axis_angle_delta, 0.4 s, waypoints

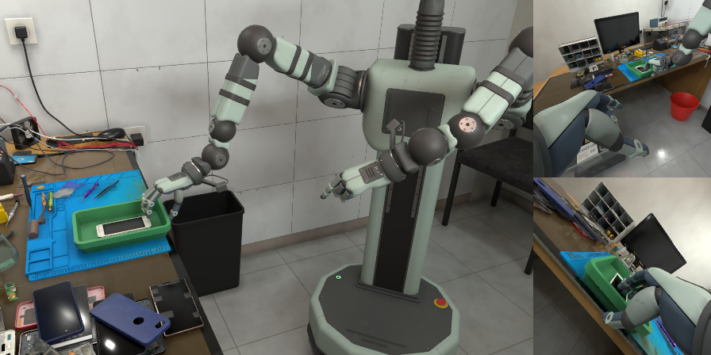R 533 -528 26, 38 -23 -90, 71 -54 44, 44, tips 12 11 104, 17 67 105, 4 67 105, -11 68 102. L 483 -95 160, -42 -45 -79, -73 69 0, 50, tips 13 3 105, 13 -82 106, 5 -37 62, -8 -34 55. Camera 1339 74 622, -83 -33 -45, -38 93 1

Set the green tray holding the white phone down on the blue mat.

right position: -0.2 0.5 5.5; rotation: 0.60 0.80 0.01 6.5; gripper: 4.4; thumb: 0.0 0.0 0.0; index: 0.0 0.0 0.0; middle: 0.0 0.1 0.0; ring: 0.0 0.0 0.0
left position: 0.0 0.0 0.0; gripper: 5.1; thumb: 0.0 0.0 0.0; index: 0.0 -0.1 0.0; middle: 0.0 0.0 0.0; ring: 0.0 0.0 0.0
